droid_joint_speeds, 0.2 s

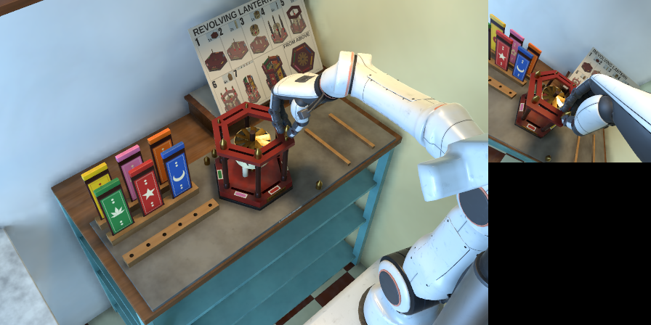R joints 20 -17 126 12 40 -44, 525 -91 254, 6 1 -100, 100 -1 6, 5, tips 22 55 176, 34 81 177, 9 82 177, -14 58 83, -29 54 77. Torso joints 483. Base. Camera -92 539 1129, 52 -41 -75, -64 -77 -2

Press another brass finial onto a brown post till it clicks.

[0.00, 0.01, 0.02, 0.02, -0.03, 0.00, 1.00, 0.000, 0.000, 0.000, 0.000, 0.000, 0.000, 0.000, 0.000, 0.000, 0.000, 0.000, 0.000, 0.000, 0.000, 0.000, 0.000, 0.000, 0.000, 0.00]
